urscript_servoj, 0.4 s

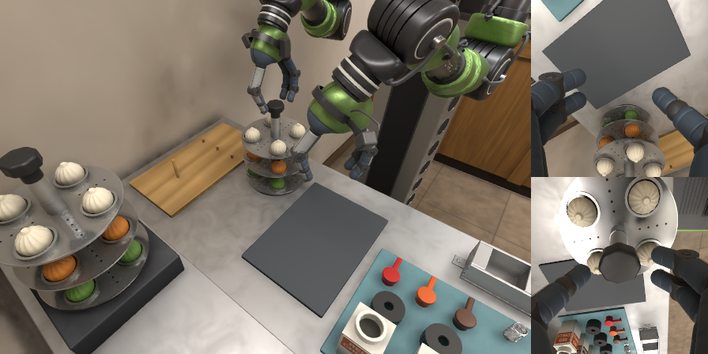R joints -25 5 121 -8 -86 -161, 487 -36 228, -1 10 -99, -100 -10 0, 54, tips 0 -35 145, 12 36 146, -12 36 146. L joints 1 12 112 19 -87 155, 564 192 226, 0 0 -100, 87 -49 0, 59, tips 0 39 145, 12 -38 147, -12 -38 147. Torso joints 762. Base. Camera 876 417 575, -44 -57 -70, -77 64 -3
servoj([-0.4328, 0.0826, 2.1070, -0.1394, -1.4927, -2.8065]) # right
rq_move(146) # right
set_thumb([0.000, -0.035, 0.145]) # right
set_index([0.012, 0.036, 0.146]) # right
set_middle([-0.012, 0.036, 0.146]) # right
servoj([0.0114, 0.2022, 1.9527, 0.3235, -1.5252, 2.7138]) # left
rq_move(135) # left
set_thumb([0.000, 0.039, 0.145]) # left
set_index([0.012, -0.038, 0.147]) # left
set_middle([-0.012, -0.038, 0.147]) # left
set_torso([0.762])
set_base([0.000, 0.000, 0.0000])

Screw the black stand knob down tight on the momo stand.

servoj([-0.4290, 0.0856, 2.1044, -0.1314, -1.4937, -2.8124]) # right
rq_move(154) # right
set_thumb([0.000, -0.034, 0.146]) # right
set_index([0.012, 0.034, 0.146]) # right
set_middle([-0.012, 0.033, 0.146]) # right
